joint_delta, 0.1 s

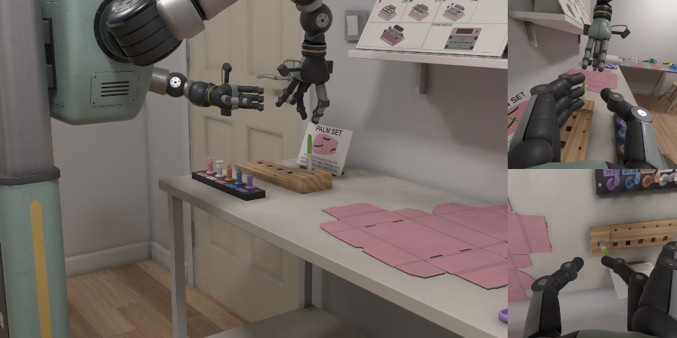R joints 124 20 -125 95 -57 30 76, 570 -93 204, 2 11 -99, 2 99 11, 26, tips 0 -23 145, 23 101 131, 0 21 146, -23 102 130. L joints 52 64 -71 98 -8 49 152, 554 133 218, 13 -99 1, -99 -13 0, 24, tips 0 22 145, 23 -20 147, 0 -20 147, -23 -20 147. Torso joints 688. Base. Camera -445 -1340 448, 55 80 -23, 83 -56 -1

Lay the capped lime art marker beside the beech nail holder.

R520529503535487503498501t500499500i500502498m500500500r500500500 L500499500498501502500500t500500500i500500500r500500500 B500500500
